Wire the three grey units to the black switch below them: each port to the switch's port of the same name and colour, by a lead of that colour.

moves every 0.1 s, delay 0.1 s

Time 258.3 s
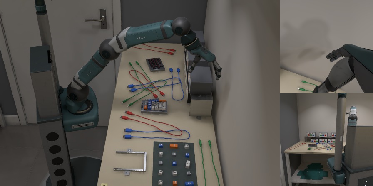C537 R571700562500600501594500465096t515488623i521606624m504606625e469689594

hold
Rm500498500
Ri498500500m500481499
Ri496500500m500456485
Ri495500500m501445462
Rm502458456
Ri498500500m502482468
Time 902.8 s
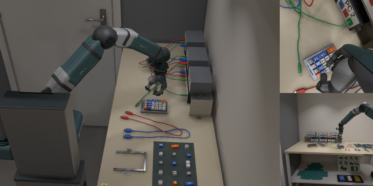C537 R515764609434573484573568511011t518528606i517566608m506543574e466660568

R476501486486535508500
R476501486485534507500
R476500486483534506500
R476500487482533505500
R476500487480533504500
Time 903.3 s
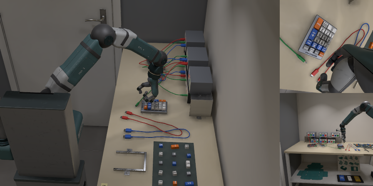C537 R502763603424564512552571452011t518528606i517566608m506543574e465658567

R475500487478532503500
R475500487477531502500
R475501487475529501500
R475501487474528500500
R476501486473526499500
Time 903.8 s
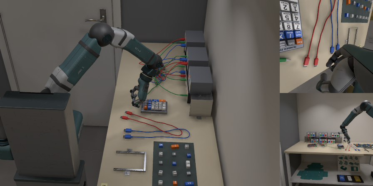C537 R490764596433569526510543410011t518528606i517566608m506543574e463657567

R477500487473523498500
R480500489475519498500
R485500492480514498500
R489500494486510498500
R494500497492505499500
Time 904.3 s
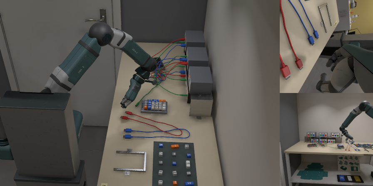C537 R480764590443581516477504403011t518528606i517566608m506543574e462658570

hold
R500501500500500500500
hold
hold
hold
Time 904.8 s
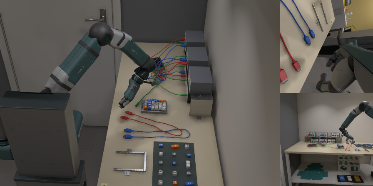C537 R479765590444582514475500403011t518528606i517566608m506543574e462658571

Rt500497504i499504506
Rt500487514i497516515
Rt499472517i497530516
Rt498465512i499533509
Rt498473503
Ri501510499
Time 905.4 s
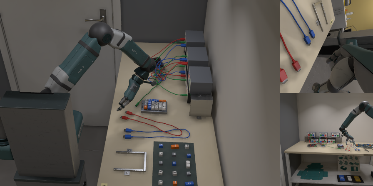C537 R479765590444582514475500403052t517502624i514596625m506543574e462658571

hold
hold
hold
hold
R503509499500501500500t499510502i500490502
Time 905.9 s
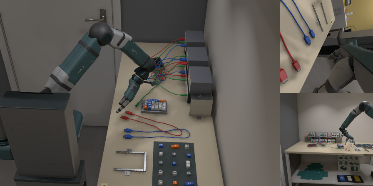C537 R480765590444582514475500403071t516488623i515606623m506543574e462658571

R506519498t499518502i500481502
R508524498500502500500
R507523498t500512500i500487500
R504515499500501500500t500511500i500488500
Rt500513500i500488500
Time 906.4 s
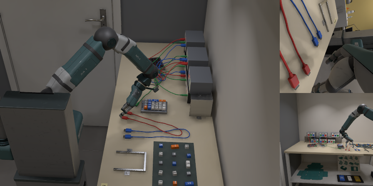C537 R482774589444582516473500404042t515507625i515585625m506543574e467664572

Rt500512500i500488500
Rt500509500i500489500
Rt500509500i500495500
Rt500501500i500498500
Rt501514497i502484496m500500499
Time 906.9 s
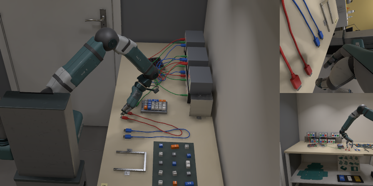C537 R483775589444582516472500404019t515523625i515570626m506543574e467665573

Rt501507498i501492498m500501500
Rt502522493i503480493m500500498
Rt500496501i499507502m500500501
Rt499493502
hold
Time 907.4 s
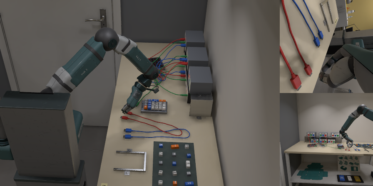C537 R483775589444582516472500404001t516535622i517559623m506543573e467665573

Ri499505501
R500501500
R501505500501498503500
R503511500502496507500
R504515501502496509500
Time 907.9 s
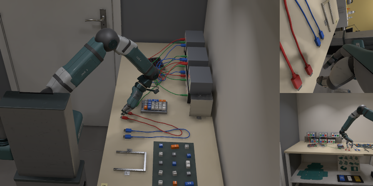C537 R483777589440579515475500403014t515526624i515567625m506543574e469668574

R503517501502496508500
R502516500502497505500
R501514500501499503500
R500512500
R500511500
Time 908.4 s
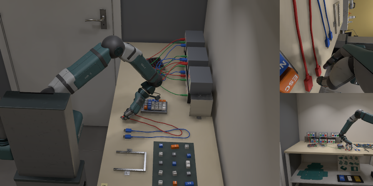C537 R484783589433573514479500402014t515526624i515567625m506543574e473676576

R500506500
hold
hold
Rt501505500i500496500
hold
hold
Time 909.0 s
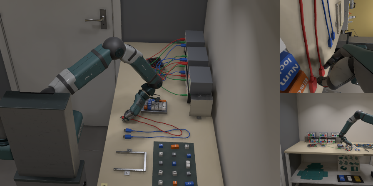C537 R484785589433573514479500402013t514527624i515567625m506543574e474678576

Rt501504500i501495500
Rt501504500i501494500
Ri501494500
Rt500504500i501493499
Rt500504500i501492499
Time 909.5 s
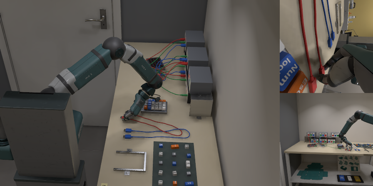C537 R484785589433573514479500402005t515533624i515562626m506543574e474678576

Rt500504499i501492498
Rt502512496i503484495m500500497
Rt502520492i504476490
Rt503522491i505475489m500500497
R499500495t503523491i505474489m500500497
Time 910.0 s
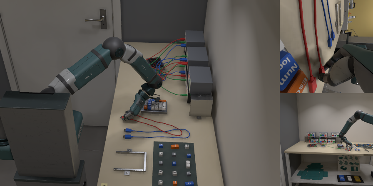C537 R484785589433573514479500402002t515535624i515560626m506544572e474678576

R497497487500503500500m500500497
R495496478500505500500m500500497
R493497474500506500500t502517494i503482493m500500497
R493500476500505500500t501510497i502488496m500500497
R495504483500504500500m500500497
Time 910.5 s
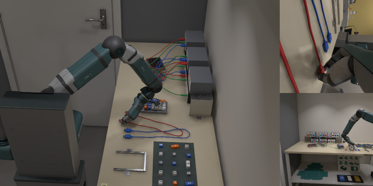C537 R481784580434573519472500404002t515534624i516559626m506544568e475673571

R497505490t501511496m500500497
R498503496500501500500m500500497
Rt502515496m500501498
Rt502518495i502488496m500501498
Rt503520494i503485495
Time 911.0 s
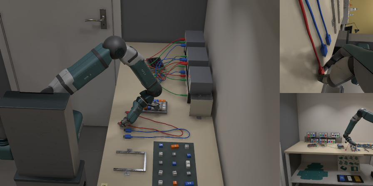C537 R480785577435573521469500405004t515532625i516558625m507545564e476672568

R500502500500499501500t503518494i503486495
R500502500501498504500t502517494i502487495
R501503500502497507500t502515495i501489496
R501504500503496509500t502513496i501490497
R501503500503496510500t502512497i501491498
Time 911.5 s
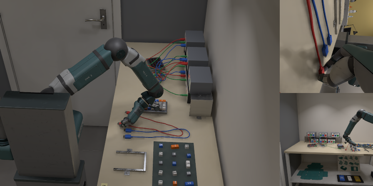C537 R480785577428566520473500404004t515533624i516558626m507545563e478676569

R501503500503497509500t502511497i501492497
R501502500502498506500t502510497i501492497
hold
Rt502509498i501493498
hold
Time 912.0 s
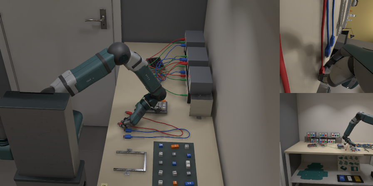C537 R481786576422559520476500403004t515533625i516559626m507545563e480680569

Rm500500501
Rt503515495i502487496m500500502
Rt504523491i504480492
R500497501t504526490i504477491
R501490501i504477490m500500499
R505482501i502476490
R509474502t505520492i501478491
R511473502500501501500t504513495i502486495m500500499
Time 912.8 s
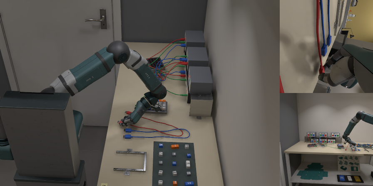C537 R481782577422559520475500403002t514535624i515559626m507545563e479677568

R511477502t503511496i502488496
R508485502t502513496i502487496
R504493501500500500500t501512497i502489497
hold
Ri502488496
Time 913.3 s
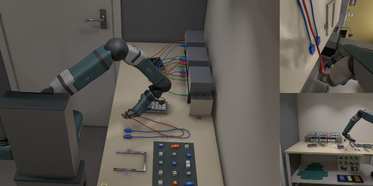C537 R486772578422558521474500403003t517534624i516560626m507545563e478673566

hold
hold
hold
R501498503505497499500
R502496506511494498500
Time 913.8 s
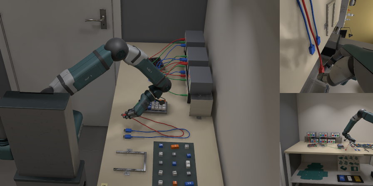C537 R486772578422558521474501403003t517534625i516560626m507545563e477673566

R504493509518490496500
R506491512523487495500
R507489514526483495500
R506489515526481494500
R507489516525480494500
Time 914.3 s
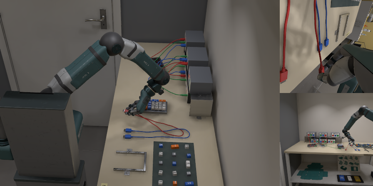C537 R488768583421556525494533406003t517534625i516560626m507545563e472665565

R508489516524479493500
R508490516523478493500
R508491515522477492500
R508492515520476492500t500512496
R509492516519475492500t500513496i502487496
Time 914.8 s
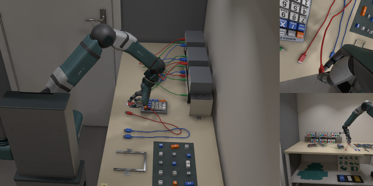C537 R492763591419557517532566432003t517534625i516560626m507545563e464655563

R509493516518474491500t500512496i502488496
R509494516517474490500
R509494516516473489500t500513496i502487496
R509494516515473489500t501515495i503484495
R508494516513472488500t501517494i503482494
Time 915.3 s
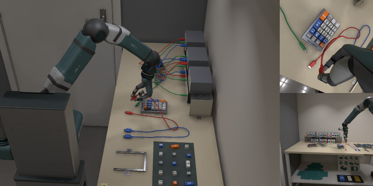C537 R497760599426567499565573479003t516534624i516560626m507545563e458649562

R508494516512472488500t501515495i502484494
R508495516511472487500t502517494i502482493
R508496516510473486500t502519493i503480492
R508496516509472485500t502522492i503478491
R508497516508472484500t503524490i503476489
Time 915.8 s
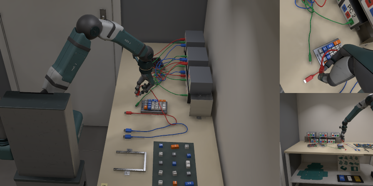C537 R502758607450585481578553534003t515535624i517560626m507545563e450644561

R508500516507472483500i504476490
R508501517506473483500
R509503516505474482500t503523491
R509504516504474481500
R509505516503474480500
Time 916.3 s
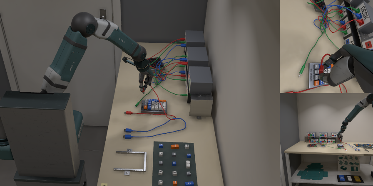C537 R509759615490596476563525573001t514536624i520560626m507545562e447643561

R509506517502475479500t504522491i500474488
R510506516501476478500
R510507516501477477500
R510507515500477476500
R510507516499479475500
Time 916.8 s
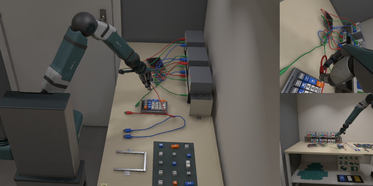C537 R516762623536592483531505595001t512536624i519559626m507545562e448645565

R510508515499480475500
R510508514498483476500
R508507511498486479500t505520493i501476490
R506505509499491485500t505518494i501478491
R503502505499495491500t505511497i500485495
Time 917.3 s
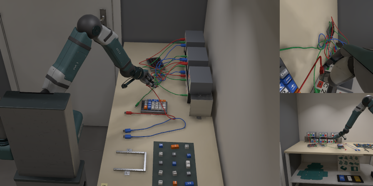C537 R522764630570571496504502600001t512536624i518559626m507545562e452650570

Rt505511497i498488496
hold
hold
R500500500
hold
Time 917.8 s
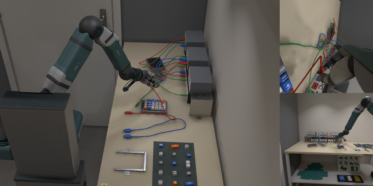C537 R523765631576565498500503600003t513534624i516559626m507545562e453651572

Rt502513496
B499500500
Rt501512496 B497500500
B495500500
B493500500
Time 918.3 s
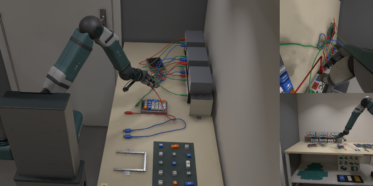C537 R523765631576565498500503600003t513534624i516559626m507545562e453651571

B492500500
Rt501512496 B491500500
B490500500
B490500500
B489500500
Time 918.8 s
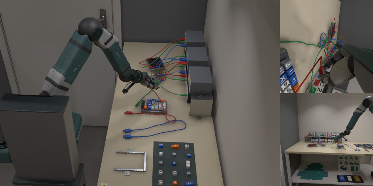C537 R522765627576565498500503600003t512534624i516559626m507545562e452651567

B489500500
B489500500
Rt501512497i502487496 B490500500
B491500500
B492500500
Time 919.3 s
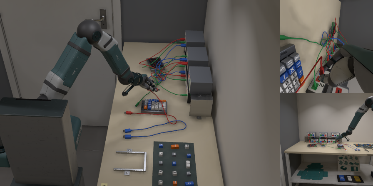C537 R522765621576565498500503600003t511534624i516559626m507545562e452651561

B493500500
B494500500
hold
B498500500
hold
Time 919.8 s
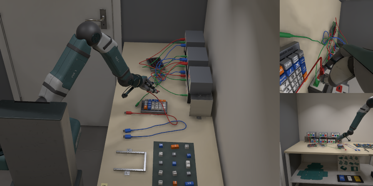C537 R522765618576565498500503600003t510534624i517559626m507545562e452651558

hold
hold
hold
hold
hold
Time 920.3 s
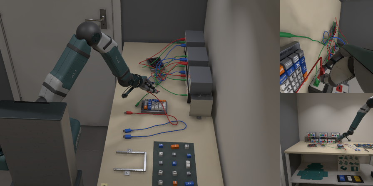C537 R522765618576565498500503600003t510534624i517559626m507545562e452651558

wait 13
R505501506
R511502513
R518503520500500500500
R523504525
R526504529501500499500
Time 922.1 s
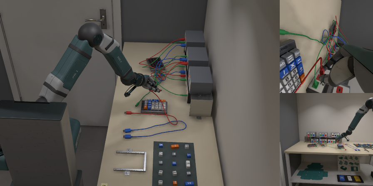C537 R526765622576565498499503600003t510534624i517559626m507545562e454654560

R526505531t502515495i502485494
R525508531501499499500t502517494i502483493
R524511530t503520493i502481492
R523514529501499499500t506522492i503480491
R521515528t507524491i504478490
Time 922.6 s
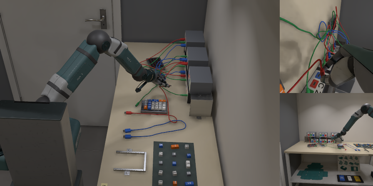C537 R540769637576565499499502600002t507534624i516557626m507545562e461666567

R516513523t508525491i504477490
R511510517t509524491i501479490
R505505510t511520493i500482492
Rt512513497i500489496
R499500501501500499500t512510498i501490497
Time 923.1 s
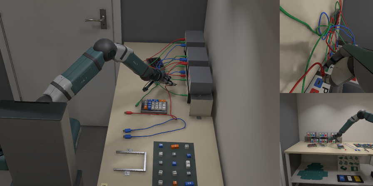C537 R548775647577564500498501600001t504535623i516557625m507545562e465678572

Rt510512498
R500500500t506513497
Rt503513496
hold
hold
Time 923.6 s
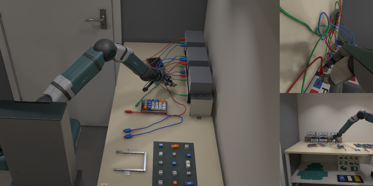C537 R548775648577564501498501600003t511534624i516559626m507545562e465678573

Rt503511497
R500500499t502510497i501489496
R503502494500501500500t502509498i501490497
R506504489500502500500t502508498i501491497
R508506486500502500500t503509498m500500501
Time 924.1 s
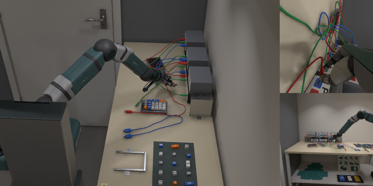C537 R548775647577564501499501600003t510534624i516559626m507545562e465678572

R510506486500503500500t503509498i501492498
R512507489t503508498m500500502
R513507493500502500500
R509504496
R504501498m500500501
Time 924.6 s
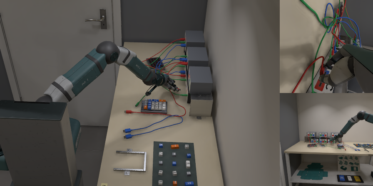C537 R553779641577564497503501600004t511533624i516559626m507545564e468680571

R500500499500500500500
hold
R500500500
hold
R499499505500500501500
R497498514500499502500
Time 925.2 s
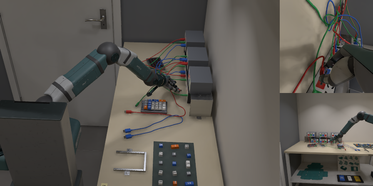C537 R554779640577564497503501600004t511533624i516559626m507545565e468681571

R495499521500498503500
R494502526500498502500
R495507524500498501500
R496512519500498500500t504508498m500499501
R498513512
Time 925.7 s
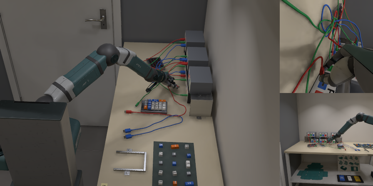C537 R552780650575566499500501600004t511533624i516559626m507545565e468685574

R498514506500499500500
R499512501
hold
Ri501491497
Rt503510498i502490497m500501499
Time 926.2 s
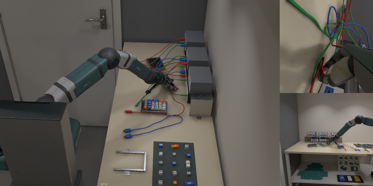C537 R551785653575566500499501600004t513533625i516559626m507544566e468690576

Rt503511497i502488496m500501498
Rt503512497
Rm500500498
R500501500500501501500
R501501500500502504500
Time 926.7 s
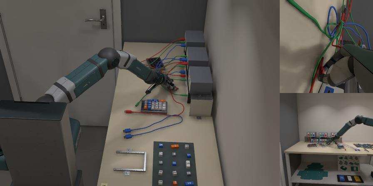C537 R551785653575566500499501600004t513533625i516558626m507545564e468690576

R501501500500503506500t502510497i501490497
R501501500500503506500
R501501499500501501500
R500502499500497495500
R499503499500496491500
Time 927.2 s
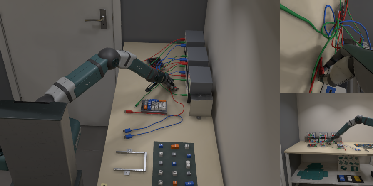C537 R552785653571570499502500600004t513533625i516558626m507545563e468690576

R499503499500496492500
R499502499499497494500
Rm500500501
hold
Rt502510498
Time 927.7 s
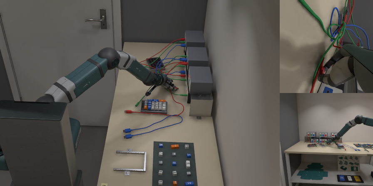C537 R551785653578562502497501600004t513533625i516558626m507545563e468691576

hold
Rt503514496i502487495
Rt503519494i503482493
R501497499
R502489497i503482493m500500499
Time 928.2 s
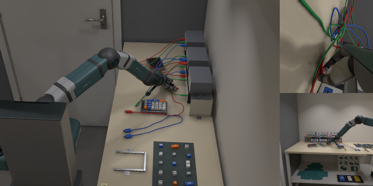C537 R551785653578562502497501600004t513533625i516558626m507545564e468691576

R503484493500501500500t503516495i503484494
R503483487500502501500t503512497i502489497
R503487481500503501500t502510497i501490497
R504492478500503501500i501490497
R507497479500504501500
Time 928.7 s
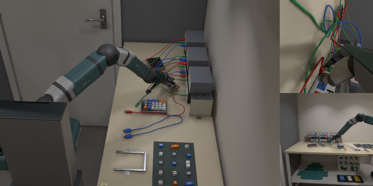C537 R552779648578563500499501600004t514533625i516559626m507545563e467684574

R510501481500504501500
R509502487
R505502493
hold
hold
